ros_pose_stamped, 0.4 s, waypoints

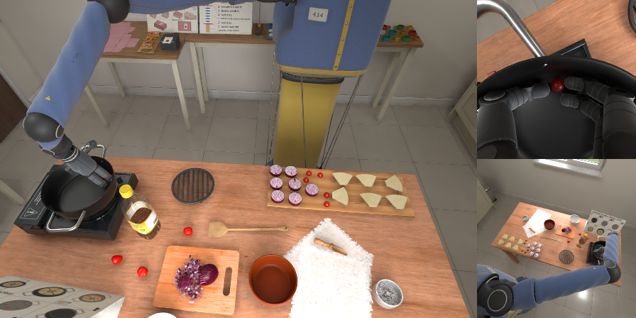R 697 -804 113, -21 6 -98, 41 91 -3, 20, tips 0 -23 158, 15 22 160, -15 18 157. Base. Camera 1222 -150 970, -63 -13 -77, -17 98 -3
pose: {position: {x: 0.6966, y: -0.8038, z: 0.1133}, orientation: {x: -0.209, y: -0.972, z: -0.009, w: 0.108}}
gripper: {position: 0.0205}
thumb: {thumb_x: 0.0000, thumb_y: -0.0229, thumb_z: 0.1582}
index: {index_x: 0.0152, index_y: 0.0223, index_z: 0.1601}
middle: {middle_x: -0.0152, middle_y: 0.0177, middle_z: 0.1567}
base: {forward: 0.0000, left: 0.0000, turn_left: 0.000}

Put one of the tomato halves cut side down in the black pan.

pose: {position: {x: 0.6958, y: -0.8032, z: 0.1602}, orientation: {x: -0.206, y: -0.972, z: -0.009, w: 0.109}}
gripper: {position: 0.0223}
thumb: {thumb_x: 0.0000, thumb_y: -0.0231, thumb_z: 0.1583}
index: {index_x: 0.0152, index_y: 0.0221, index_z: 0.1601}
middle: {middle_x: -0.0152, middle_y: 0.0211, middle_z: 0.1585}
base: {forward: 0.0001, left: -0.0001, turn_left: 0.000}
